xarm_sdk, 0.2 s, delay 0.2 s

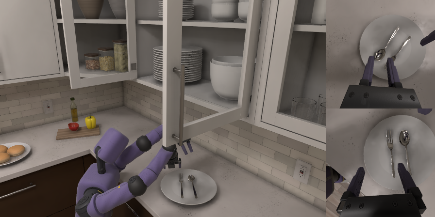R 397 118 160, 4 49 -87, 99 8 9, 68. L 476 231 186, 45 -44 -78, -78 -62 -10, 25. Camera 487 -985 878, -12 93 -34, 99 12 0
right.set_servo_cartesian([397.1, 117.7, 159.6, 174.0, -29.2, 97.7])
right.set_gripper_position(850)
left.set_servo_cartesian([475.6, 230.9, 186.3, -172.4, -38.4, -56.3])
left.set_gripper_position(317)

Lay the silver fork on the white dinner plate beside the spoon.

finish()
